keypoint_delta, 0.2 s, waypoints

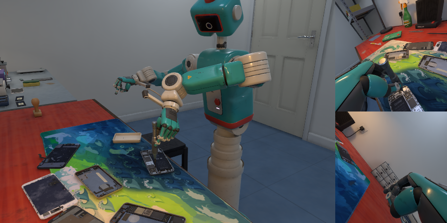R -206 244 984, -55 74 -38, -61 -67 -42, 0, tips 14 29 53, 12 32 82, 4 29 49, -6 27 43, -15 25 40. L -32 269 572, -47 87 -16, -30 1 95, 4, tips 10 -22 83, 10 -42 83, 4 -29 42, -6 -27 38, -14 -27 34. Camera 1108, 0 31 95, 100 1 0

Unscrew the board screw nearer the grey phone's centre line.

R500500500t500500500i500500500m500500500r500500500l500500500 L505500482499500533485500540t501489497i501511497m500500500r500500500l500500500
